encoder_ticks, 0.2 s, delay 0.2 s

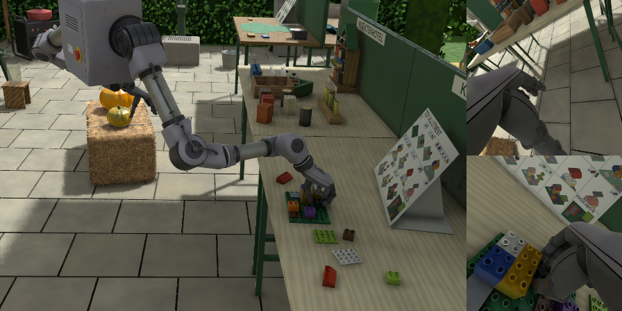R joints 5 33 84 13 -59 35, 498 -545 31, 0 0 -100, 84 -54 0, 25, tips 15 26 124, 22 66 125, 5 66 125, -12 42 56, -28 40 51. L joints -39 59 111 24 -30 37, 344 483 25, 0 0 -100, -100 0 0, 96, tips 15 12 123, 26 -105 124, 5 -106 125, -16 -106 122, -40 -102 103. Torso joints 490. Base. Camera -544 -1597 819, 51 76 -40, 84 -54 4
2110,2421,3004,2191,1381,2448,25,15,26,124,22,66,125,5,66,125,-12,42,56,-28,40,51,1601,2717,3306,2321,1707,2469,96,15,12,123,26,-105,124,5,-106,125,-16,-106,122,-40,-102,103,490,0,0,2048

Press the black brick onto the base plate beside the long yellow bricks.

2102,2413,2994,2184,1397,2449,11,19,59,111,21,49,120,5,50,119,-12,42,56,-27,40,51,1596,2723,3306,2316,1712,2478,96,15,12,123,26,-105,124,5,-106,125,-16,-106,122,-40,-102,103,490,0,0,2048
